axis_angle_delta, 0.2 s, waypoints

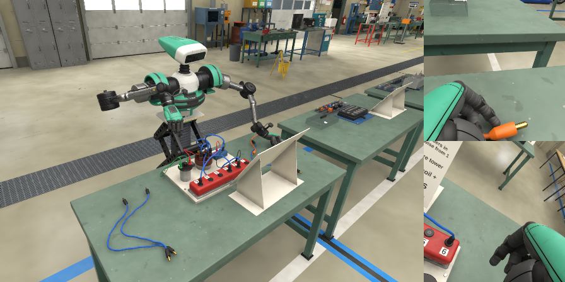R 444 -322 322, 1 1 -100, 99 -14 1, 16, tips 15 25 124, 15 68 126, 6 44 74, -10 40 66, -21 39 59. L 522 437 13, 65 4 -76, 7 -100 1, 6, tips 16 -32 123, 16 -63 125, 6 -44 71, -10 -40 64, -22 -39 57. Base. Camera 1427 -936 917, -67 57 -48, 63 78 4

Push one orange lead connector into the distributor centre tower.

right position: 0.0 0.0 0.0; rotation: 0.99 0.10 -0.14 0.1; thumb: 0.0 0.0 0.0; index: 0.0 0.0 0.0; middle: 0.0 0.0 0.0; ring: 0.0 0.0 0.0; little: 0.1 0.0 0.0
left position: 0.0 0.0 -0.2; rotation: -0.15 0.99 0.05 0.1; gripper: 0.7; thumb: -0.1 -0.1 0.1; index: -0.1 0.1 0.1; middle: -0.1 0.0 0.3; ring: 0.0 0.0 0.2; little: 0.0 0.0 0.2
base: 0.0 0.0 0.0
